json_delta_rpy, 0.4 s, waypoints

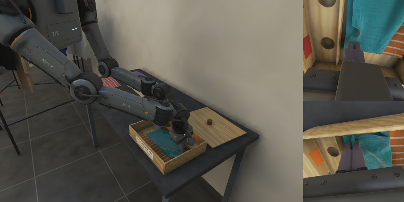R 635 -85 804, 17 17 -97, -68 -69 -24, 5. L 507 51 803, 0 0 -100, -70 -71 0, 2. Base. Camera 623 -745 1402, -18 86 -48, 98 21 1

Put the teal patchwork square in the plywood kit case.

{"right": {"position": {"x": 0.0, "y": 0.0, "z": -20.0}, "rotation": {"roll": 0.0, "pitch": -0.1, "yaw": 0.0}, "grip": 0.09}, "left": {"position": {"x": 0.0, "y": 0.0, "z": -20.0}, "rotation": {"roll": 0.5, "pitch": -0.1, "yaw": 0.0}, "grip": 0.06}, "base": {"forward": -0.1, "left": 0.1, "turn_left": 0.0}}
